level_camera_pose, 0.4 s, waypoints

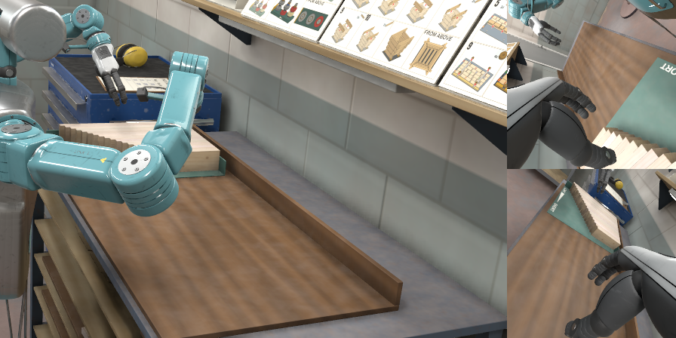R -119 481 1558, 0 100 0, -9 0 100, 70, tips 15 4 124, 21 89 126, 4 89 125. L -325 490 2046, 31 94 15, -42 0 91, 62, tips 15 -8 125, 21 -85 125, 4 -85 125. Base. Camera 696, 3 31 95, 100 -10 0
R470620640500600500491500600070t500500500i500500500m500500500 L419622762531594515458500591062t500500500i500500500m500500500 B500500500

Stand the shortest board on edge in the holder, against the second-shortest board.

R470620640500600500491501600070t500499500m500501500 L419623762531594515458500591062
